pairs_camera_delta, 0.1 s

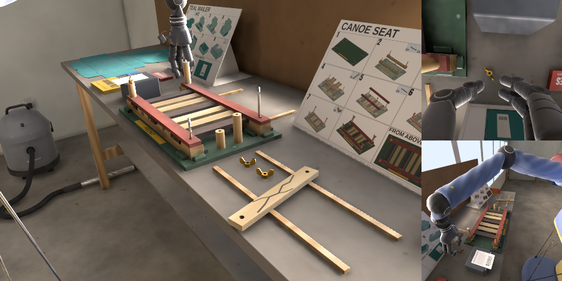R -102 -253 1385, 7 90 42, -50 -33 80, 30, tips 0 -27 176, 15 25 178, -15 26 178. Base. Camera 1244, -8 -90 -43

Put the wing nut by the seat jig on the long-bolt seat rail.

position x=+0 y=+5 z=+2 rotation rx=+0.2 ry=+0.0 rz=-0.2 grip=+1 thumb thumb_x=+0 thumb_y=+1 thumb_z=+1 index index_x=+0 index_y=+0 index_z=+0 middle middle_x=+0 middle_y=+0 middle_z=+0 | base forward=+0 left=+0 turn_left=+0.0
